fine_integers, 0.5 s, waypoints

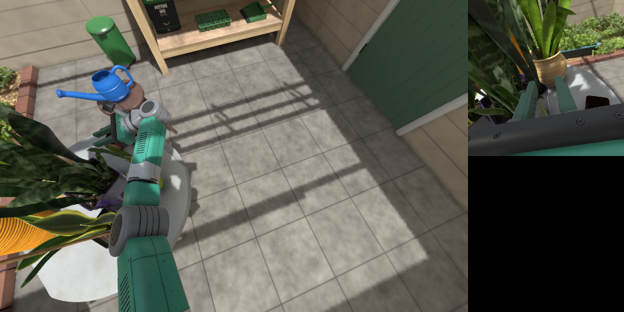R 478 481 774, -36 91 -21, 93 37 0, 29. Camera 256 3 1252, 36 2 -93, 5 -100 0
47829,48125,77387,-10462,-15441,-8521,2859

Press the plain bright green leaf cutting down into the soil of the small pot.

48899,45661,77555,-10629,-15629,-8386,2859
